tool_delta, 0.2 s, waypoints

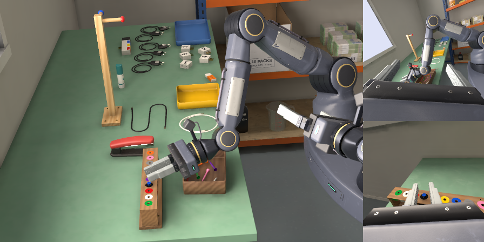R -139 839 1169, -92 23 -30, -31 1 95, 24. L 227 593 1015, -44 7 89, 83 41 38, 110. Camera 1789, -3 50 86, 100 7 0

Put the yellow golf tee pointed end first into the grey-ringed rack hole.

R512497451482475506499 L500501500500500500500
